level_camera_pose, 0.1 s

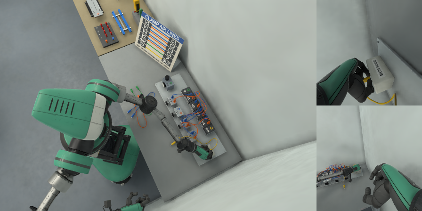R -82 1102 -35, 25 71 66, 97 -19 -16, 13, tips 17 27 107, 17 67 108, 6 43 74, -10 41 66, -22 39 60. L 353 1364 217, 82 43 38, -43 2 90, 1, tips 17 -35 107, 18 -57 109, 7 -45 63, -10 -43 57, -22 -42 51. Base. Camera 1425, 0 93 37, 100 0 0
R479776241525571566597481484013t500500500i500500500m500500500r500500500l500500500 L588841304582543538457502590001t500500500i500500500m500500500r500500500l500500500 B500500500

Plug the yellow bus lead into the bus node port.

R480776241524571566597481484013 L589842304581544538457501590000t504477485i505522484m500500501
